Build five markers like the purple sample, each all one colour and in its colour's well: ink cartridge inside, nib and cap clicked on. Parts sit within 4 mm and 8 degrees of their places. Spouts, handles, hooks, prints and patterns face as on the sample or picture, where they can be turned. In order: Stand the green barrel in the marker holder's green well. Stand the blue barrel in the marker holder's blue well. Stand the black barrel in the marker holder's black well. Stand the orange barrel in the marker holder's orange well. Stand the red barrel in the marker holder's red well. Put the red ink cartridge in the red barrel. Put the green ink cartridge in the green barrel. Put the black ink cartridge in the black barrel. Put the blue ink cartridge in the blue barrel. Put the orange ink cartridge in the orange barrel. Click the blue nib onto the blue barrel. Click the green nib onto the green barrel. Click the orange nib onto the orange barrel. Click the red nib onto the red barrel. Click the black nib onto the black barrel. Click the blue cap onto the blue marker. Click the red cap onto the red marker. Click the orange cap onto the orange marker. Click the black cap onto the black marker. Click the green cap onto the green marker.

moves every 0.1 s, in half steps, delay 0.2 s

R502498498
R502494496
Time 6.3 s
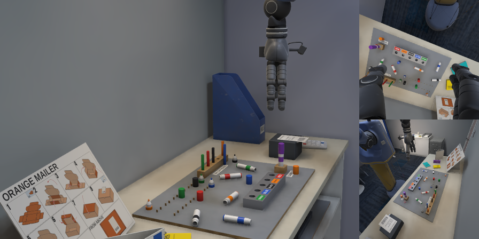C514 R576569589500600500483500402152t500408677i515590678m485590678e670456639

R502484496e500492504
R502472496e500480504
R502464496e498470504
R502456496e500464504
R502446498e502458502
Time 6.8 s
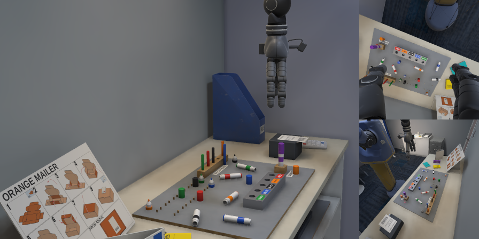C514 R576566589500600500483500402152t500408677i515590678m485590678e670451639

R502444498e502458502
R502450496e500460502
R502456496e498464504
R502458498e500464504
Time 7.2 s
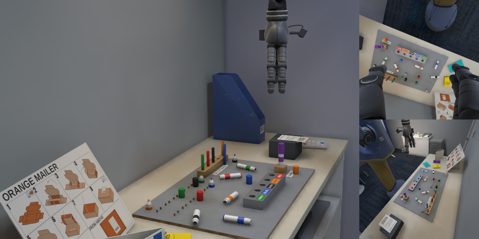C514 R576555589500600500483500402152t500408677i515590678m485590678e671441639

R502456498e500464504
R502458496e498464504
R502458496e498464504
R502456496e500464504
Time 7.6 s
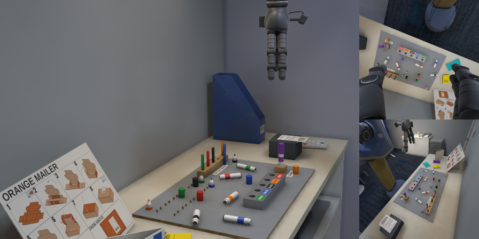C514 R576546589500600500483500402152t500408677i515590678m485590678e670432639

R502456496e500464504
R502456498e500464504
R502456498e500464504
R502456496e500466504
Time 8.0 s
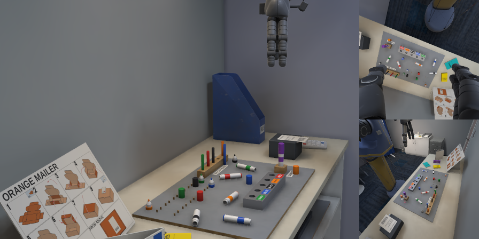C514 R576538589500600500483500402152t500408677i515590678m485590678e670425639

R502460496e498468504
R502462496e498468506
R502462496e498466506
R502466496e496468508
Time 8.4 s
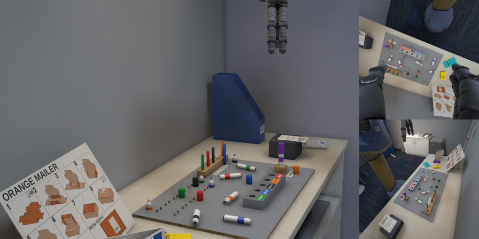C514 R575528589501600500483500402152t500408677i515590678m485590678e670414639

R502476496e496478508
hold
R502496498
hold
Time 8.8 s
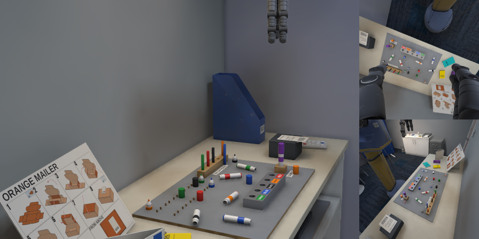C514 R576522589501600500483500402152t500408677i515590678m485590678e670408639

hold
hold
B501498500
B504492500
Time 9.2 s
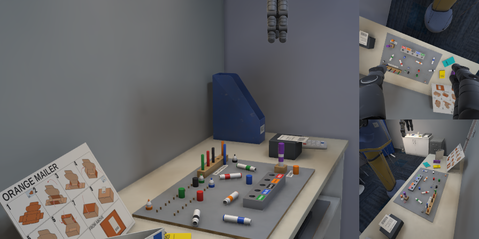C514 R575522589501600500483500402152t500408677i515590678m485590678e670409639

B509482500
B514473500
B517467500
B518463500
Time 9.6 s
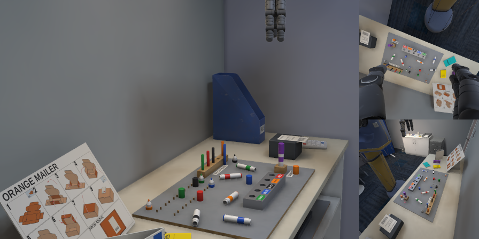C514 R573522596500600500483500402152t500408677i515590678m485590678e667409647

B519462500
R507492488 B518464500
B516469499
B512477500
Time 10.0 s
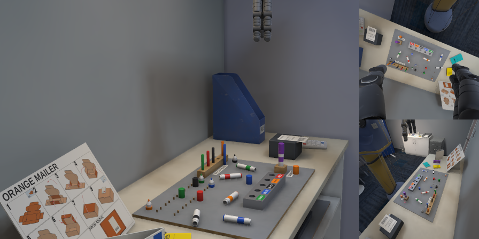C514 R568523613501600500483500402152t500408677i515590678m485590678e664409660

B507486500
hold
hold
hold
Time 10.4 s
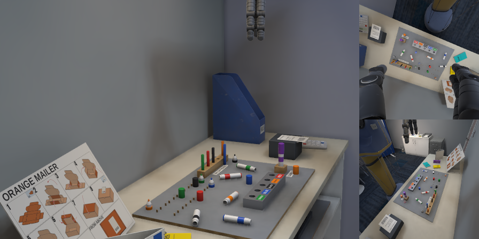C514 R566523622501600500483500402152t500408677i515590678m485590678e660408671

hold
hold
hold
hold
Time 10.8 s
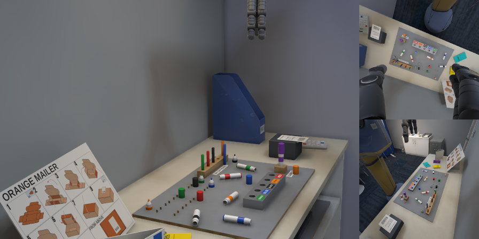C514 R566522621501600500482500402152t500408677i515590678m485590678e660409671

hold
hold
R504504506500504500500t500506500i500494500m500494500
R503514524500510502500t500512500i500488500m500488500
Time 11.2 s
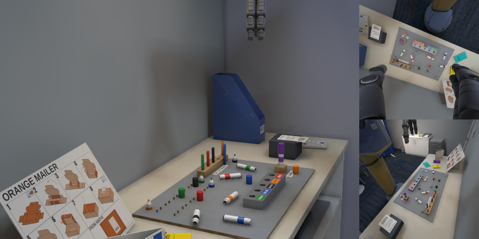C514 R566522621501600500483500402152t500408677i515590678m485590678e660409671

R502528544500516502500t500511500i500489500m500489500
R503538560500520504500t500510499i500490499m500490499
R502542568500524504500t500507499i500489499m500489499
R504542568500526504500t500506500i500489500m500489500
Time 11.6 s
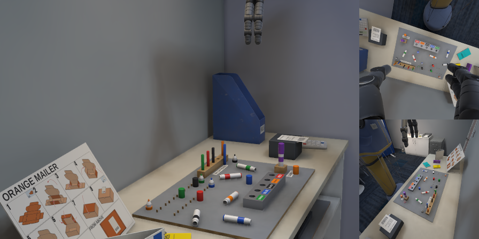C514 R566529631499600499472499404133t500421677i515577678m485577678e664414677

R503540566502526504500t500506500i500488500m500488500
R503540564502524504500t500507500i500487500m500487500e520552539
R503542564500524504500t500508500i500488500m500488500
R502544568500524504500t500508500i500488500m500488500
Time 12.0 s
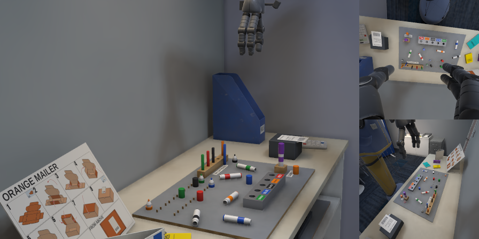C514 R566537645497600499456498410114t500428677i515565678m485565678e667421683

R502542568500526504500t500508500i500488500m500488500
R503538562500524504500t500509500i500488500m500488500
R502528546502518504500t500509500i500488500m500488500
R503516528502510502500t500510500i500488500m500488500
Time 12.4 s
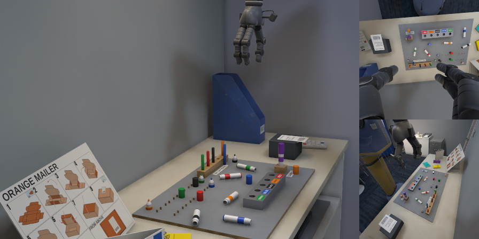C514 R567547660494600499440495420089t500438677i515550678m485550678e672432690

R503504510502506502500t500510500i500488500m500488500
R502498500t500511500i500488500m500488500
Rt500512500i500488500m500488500
Rt500512500i500495500m500495500
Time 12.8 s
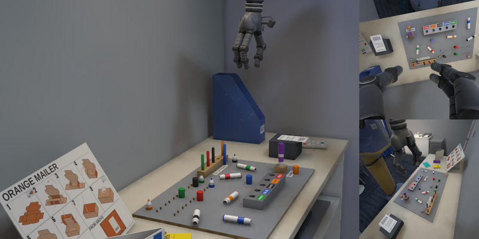C514 R567551666492600500434495425063t500450677i515536678m485536678e675437693

Rt500512500i500495500m500495500
Rt500512500
R502496496t500501500i500499500m500499500
R504494494t500508498i500492498m500492498
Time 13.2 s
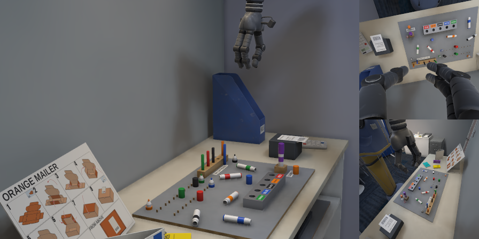C514 R567551666492600500434495425038t500466677i515527678m485527678e675437693

Rt500505500i500499500m500499500
R502494496t500511497i500494498m500494498
Rt500500501i500503501m500503501
Rt500500501
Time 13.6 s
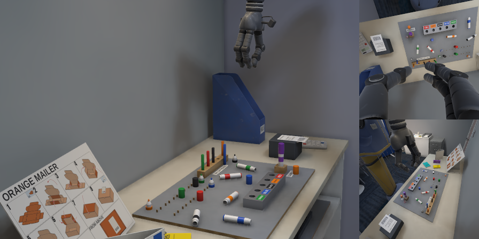C514 R567551666492600500434495425027t500473676i515523677m485523677e676436693

hold
hold
R504496498
R506496500
R506498502
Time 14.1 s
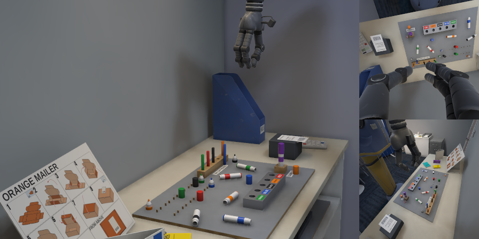C514 R567551666492600500434495425029t500473677i515525678m485525678e676436693

R506498504500502500500
R506496506
R508496506500502500500
R510496509
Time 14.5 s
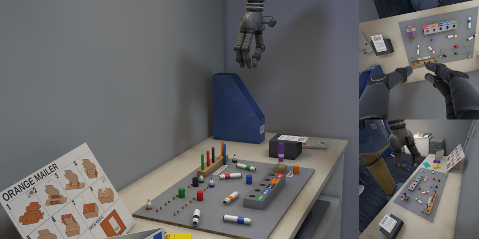C514 R568551667492600500434495425029t500473677i515525678m485525678e677437694

R509496511500504502500e512504503
R511496511
R513496511502504500500
R513496513502504500500
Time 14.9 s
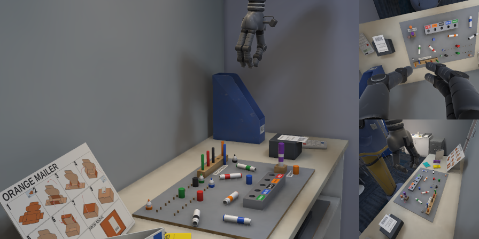C514 R570551670492600500432494427029t500473677i515525678m485525678e680438694

R511496515500504500500e516504505
R513498517500504502500e518502503
R515498517502504502500
R519498517502504500500
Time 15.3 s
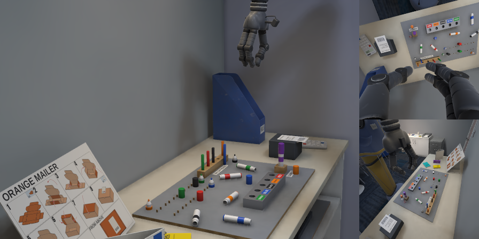C514 R572551673492600500430494429029t500473677i515525678m485525678e683438695

R519498517500504500500e520510507
R517500519500506502500e522508505
R517500519500506502500e522510505
R521500519500506500500e522514507
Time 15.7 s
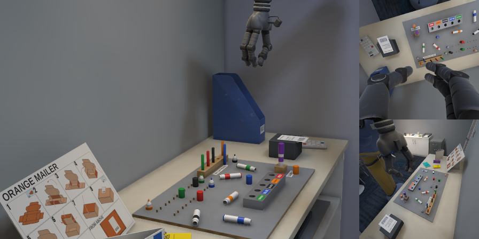C514 R575551677491600501428494431029t500473677i515525678m485525678e687439696

R521502519500506500500e524514507
R521504519500506502500e524514507
R521504521500506502500e526514507
R523504519500506500500e524516507
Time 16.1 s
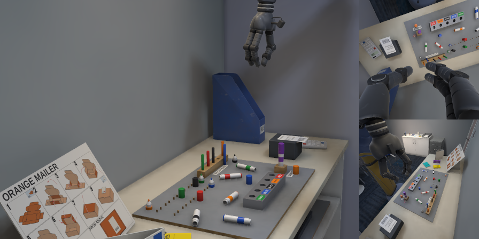C514 R580552683490599501425493435029t500473677i515525678m485525678e695442697

R523506519500506500500e524518507
R521506517500506502500e526520507
R523508517500506502500e526520507
R525510517498506500500e524520507
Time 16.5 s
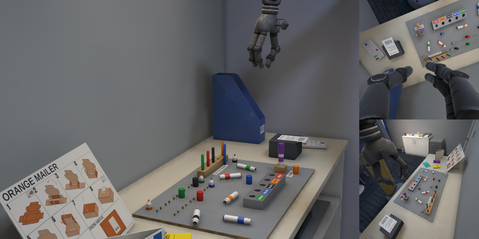C514 R584554688489599500422491438029t500473677i515525678m485525678e701445698

R523510515498506500500e524522507
R521512515498506502500e524526507
R521514513498506502500e524526507
R523514513498506500500
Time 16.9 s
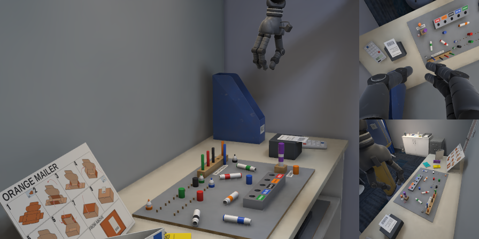C514 R589557692488599499419490442029t500473677i515525678m485525678e707449699

R521516511498506500500
R520518509498504502500
R520520507498504502500
R520522505498506500500e518534509
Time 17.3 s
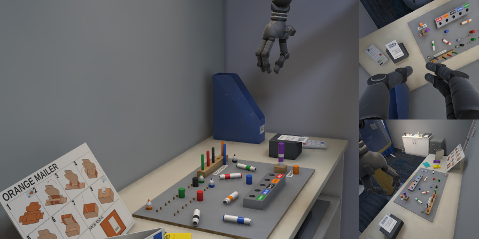C514 R593561695487599498417488446029t500473677i515525678m485525678e711453700

R518522503498506500500e516534509
R516522503496504500500e518536509
R516524501496502500500e516534507
R514526499496504502500e516538507
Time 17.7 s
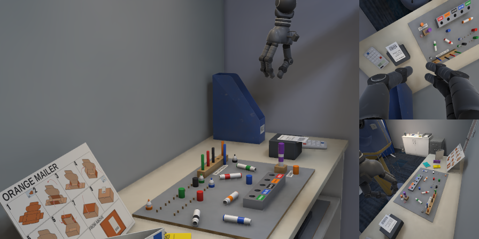C514 R597567697486599496415486449029t500473677i515525678m485525678e716461702

R512524495e514536507
R510526493498502500500e510534507
R510528493496502500500e506538506
R506526492496502500500e508542508
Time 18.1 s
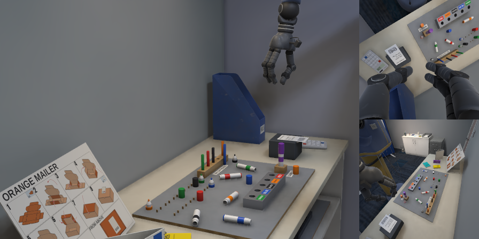C514 R599573697485599493414484452029t500473677i515525678m485525678e719468703

R505526490496502500500e504536506
R505528486496502500500e502538506
R503528484496500500500e502538506
R499526484496500502500e498532504
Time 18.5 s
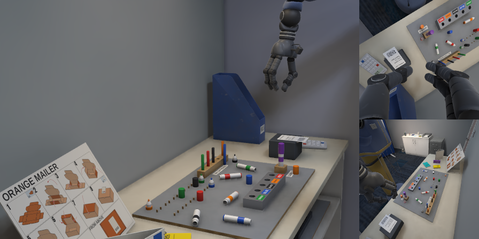C514 R600579696485598490413482453029t500473677i515525678m485525678e720474704

R499528482496500500500e498538506
R497526480496500500500e494536506
R493526478e492532506
R493528476498498500500e492532506
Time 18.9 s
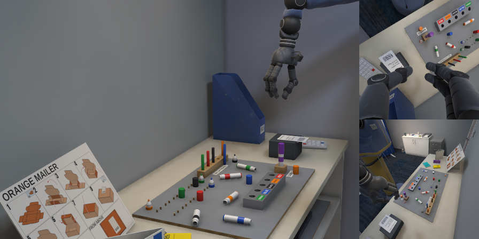C514 R600586693484598487413480454029t500473677i515525678m485525678e720482705

R491524476496498500500e492532506
R489522477496498500500e488530505
R489522475498496500500e484530505
R487520473498496500500e482524503
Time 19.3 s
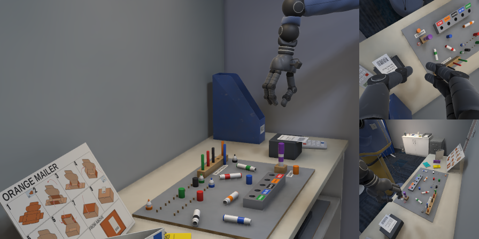C514 R598593688485597484414479454029t500473677i515525678m485525678e717491707

R487520471498496500500e480522503
R487520473498496500500e480522503
R485518473498496502500e480522503
R483516473498496502500
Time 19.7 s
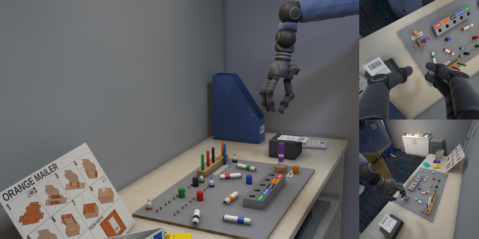C514 R595598683485597482415478452029t500473677i515525678m485525678e714495707

R485514473500496500500
R485512473500496500500e476520503
R481512471500494500500
R481510473500494500500
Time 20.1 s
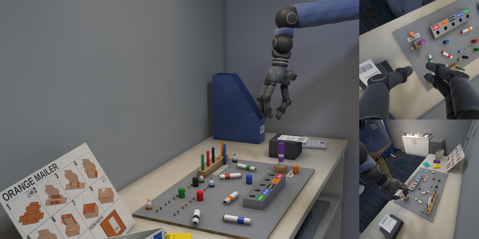C514 R591602678486597480417478450029t500473677i515525678m485525678e709500708

R483510473500496500500e474516503
R485508477502496500500
R483506475502494500500e470504502
R483506475502494498500
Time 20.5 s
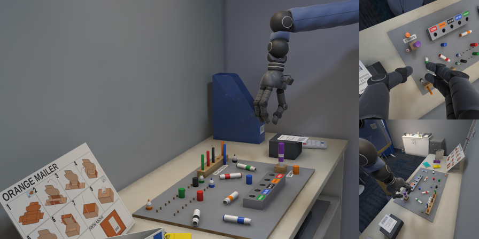C514 R587605673487597480418478447029t500473677i515525678m485525678e704504708

R481504477502494500500e468494502
R481504477502494500500e468488502
R483502479502494500500e470490500
R481500477504492500500e464492500
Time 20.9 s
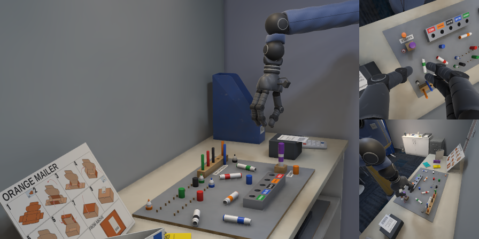C514 R583607668488597480421479443029t500473677i515525678m485525678e696505708

R479498479504494500500e466490500
R483500481502494500500e472498499
R487498483504494500500e476498499
R489498485504496498500e474494499
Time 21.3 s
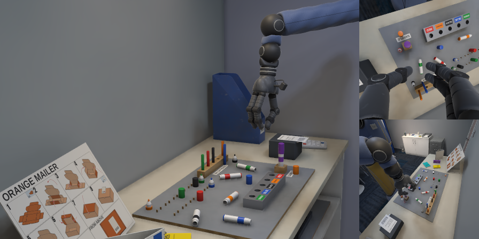C514 R579608664489598482424480439029t500473677i515525678m485525678e689503708

R487496487504496500500e474492499
R489494489504496500500e478492499
R489494489504496500500e476492499
R488494491504494500500e476492499
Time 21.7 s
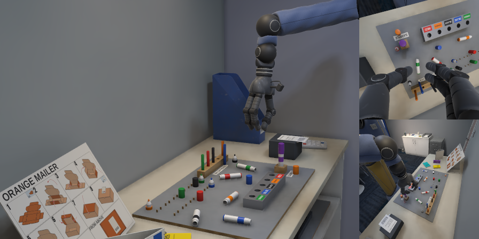C514 R575608662490598484426482435029t500473677i515525678m485525678e684501708

R490494491504494500500e480490499
R490492493506496500500e478490499
R490492493506498500500e480490499
R492492494504496498500e480490497
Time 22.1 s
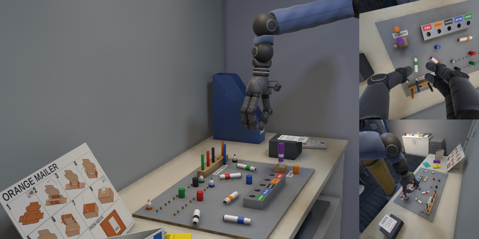C514 R573608661491599486428484432029t500473677i515525678m485525678e680499708

R494492496504496498500e482490497
R494492498504498500500e488488495
R492492498504498500500e486486497
R494492498506496500500e486492497
